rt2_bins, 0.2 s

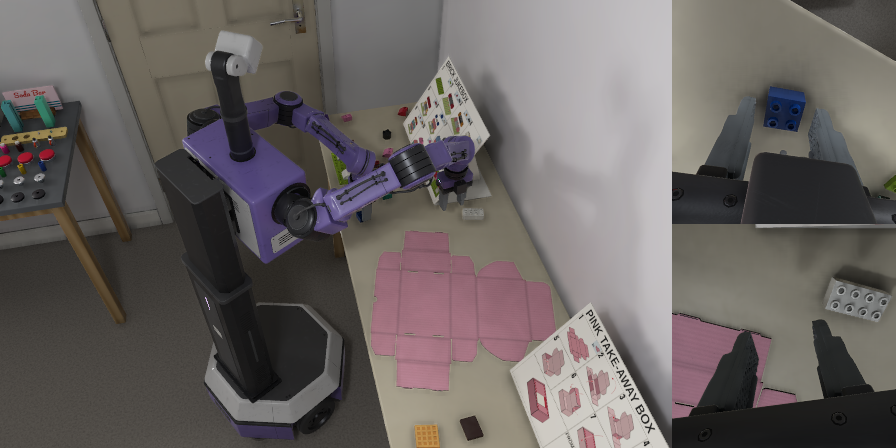R 547 -308 92, 0 -1 -100, 94 -35 0, 47. L 363 -108 34, 0 0 -100, 26 96 0, 48. Base. Camera -523 -1131 1479, 41 53 -74, 76 -65 -5

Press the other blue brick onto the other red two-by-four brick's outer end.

0 128 128 128 128 128 128 126 128 128 120 128 128 128 125 128 128 128
